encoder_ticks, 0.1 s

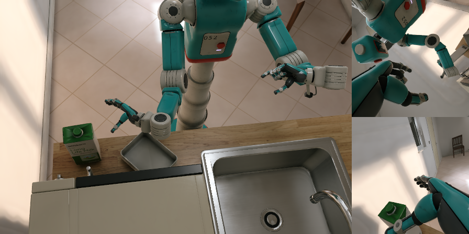R joints 52 -1 23 66 79 102 -29, 337 -375 1181, 12 -96 -25, -99 -12 0, 63, tips 10 -20 74, 14 81 75, 3 82 75, -8 82 73, -19 79 59. L joints 69 17 -2 74 114 -111 -121, 357 76 1320, 36 -91 -22, 93 37 0, 32, tips 10 -2 82, 10 -60 83, 4 -28 49, -7 -26 44, -14 -25 40. Torso joints 523. Camera 817 -290 2053, -46 12 -88, 14 99 6
2635,2042,2312,2798,2944,3209,1717,63,10,-20,74,14,81,75,3,82,75,-8,82,73,-19,79,59,2835,2246,2021,2885,3340,787,666,32,10,-2,82,10,-60,83,4,-28,49,-7,-26,44,-14,-25,40,523

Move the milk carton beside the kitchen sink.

2639,2037,2318,2809,2936,3203,1708,63,10,-20,74,13,81,75,2,82,75,-8,82,73,-19,79,59,2843,2243,2026,2887,3338,784,674,32,10,-2,83,9,-59,83,4,-28,49,-7,-26,44,-14,-26,39,501
